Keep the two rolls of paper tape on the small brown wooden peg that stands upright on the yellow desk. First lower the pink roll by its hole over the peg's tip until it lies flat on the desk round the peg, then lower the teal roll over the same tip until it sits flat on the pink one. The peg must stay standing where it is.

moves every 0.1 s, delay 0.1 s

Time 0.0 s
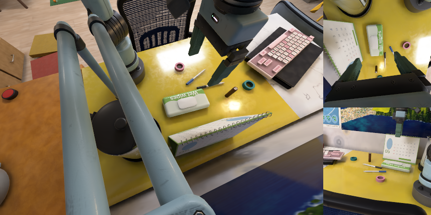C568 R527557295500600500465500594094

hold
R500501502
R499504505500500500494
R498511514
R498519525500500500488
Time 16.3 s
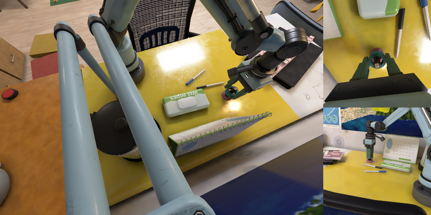C568 R575603301500600500465500594047

R500507500
R500503500
R500502500500500500525
hold
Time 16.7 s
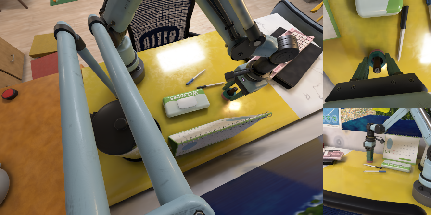C568 R575606301500600500465500594047

hold
hold
hold
hold
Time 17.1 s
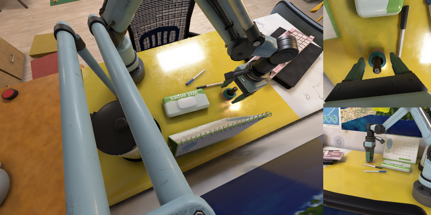C568 R575606301500600500465500594072

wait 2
R500496500
R500489500
R500478500
R500468500
R500462500
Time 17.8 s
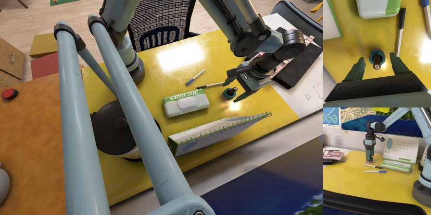C568 R575601301500600500465500594072

R500461500
R499461500
R499463500
R500474500
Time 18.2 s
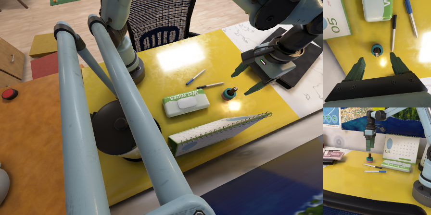C568 R575584302500600500465500594072

R500485500
R500493500
hold
hold
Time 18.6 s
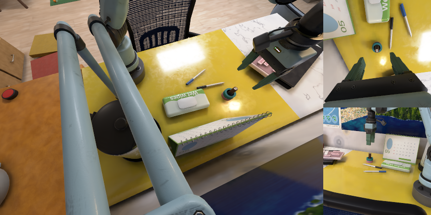C568 R575577302500600500465500594072

hold
hold
hold
hold
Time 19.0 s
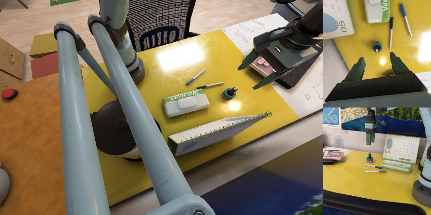C568 R575577301500600500465500594072

hold
hold
hold
hold
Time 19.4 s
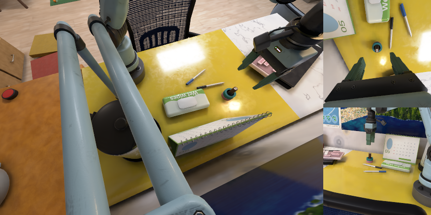C568 R575577301500600500465500594072

done
